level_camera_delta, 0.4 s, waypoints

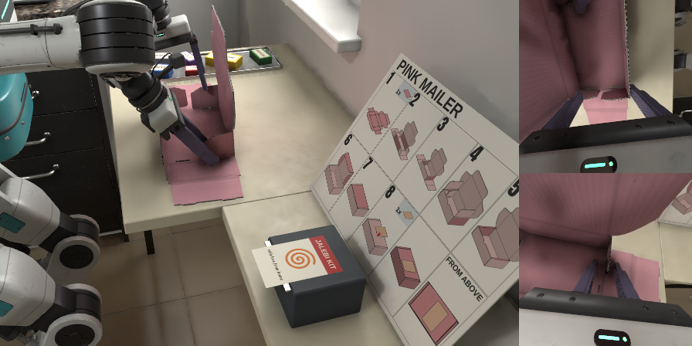R -99 587 877, 56 81 16, 27 0 -96, 40. L -184 546 1076, 19 98 5, -96 20 -21, 111. Base. Camera 607, 1 59 81, 100 -1 0

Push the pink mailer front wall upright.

R498500503500500504501 L498514501498500506500 B500500500
